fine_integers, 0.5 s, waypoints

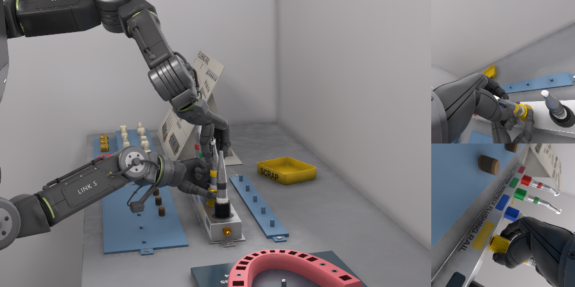R 544 -71 56, 84 -35 -41, 38 92 1, 22, tips 12 22 104, 19 58 105, 5 55 105, -9 36 47, -18 35 42. L 541 -69 131, -1 0 -100, -83 -56 1, 15, tips 13 -24 104, 17 -51 105, 3 -52 105, -11 -54 102, -23 -56 92. Base. Camera 329 -1433 514, 15 96 -25, 99 -16 -3
54354,-7057,5619,3955,19640,-2466,2202,1238,2157,10400,1929,5754,10488,475,5484,10492,-861,3558,4695,-1822,3470,4249,54114,-6880,13147,27718,-14714,-73,1518,1287,-2404,10446,1737,-5133,10508,322,-5232,10493,-1091,-5362,10213,-2304,-5564,9176,0,0,0

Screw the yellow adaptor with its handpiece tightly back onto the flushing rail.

54121,-7085,5672,4157,19607,-2690,2406,1244,2003,10400,1947,5915,10501,476,5640,10508,-871,3577,4668,-1788,3471,4248,54030,-6953,13321,28302,-13690,-100,0,1300,-3198,10268,1750,-4491,10421,320,-4660,10507,-1092,-4285,10216,-2311,-4483,9176,0,-3,0
